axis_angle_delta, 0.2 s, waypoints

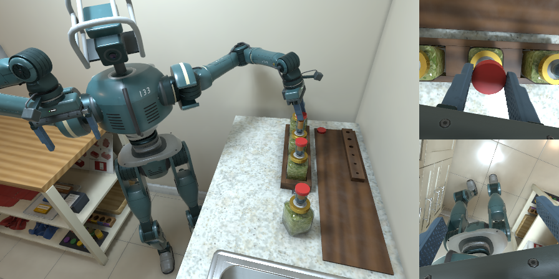R 321 -147 396, 0 0 -100, 0 -100 0, 110. L 252 611 221, 22 23 -95, 73 -68 0, 39. Base. Camera 937 92 761, -77 16 -61, 29 95 -11

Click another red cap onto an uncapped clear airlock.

right position: 0.0 0.0 0.0
left position: -0.2 -0.2 -0.9; gripper: 2.8
base: 0.0 0.0 0.0
